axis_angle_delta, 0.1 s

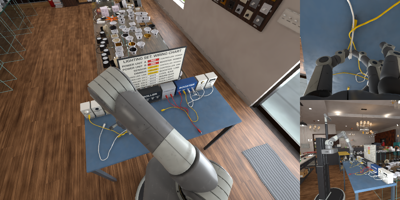R 401 359 56, 1 -5 -100, 77 64 -3, 5, tips 0 -14 175, 30 94 176, 0 15 178, -30 107 171. Base. Head 5 54. Camera 13 163 969, 58 5 -81, 9 -100 0

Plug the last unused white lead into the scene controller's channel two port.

position: 0.1 -1.0 0.2; rotation: -0.01 0.00 1.00 3.4; gripper: 0.0; thumb: 0.0 2.1 -1.1; index: 0.0 0.0 0.0; middle: 0.0 -3.5 -1.9; ring: 0.0 0.1 -0.1
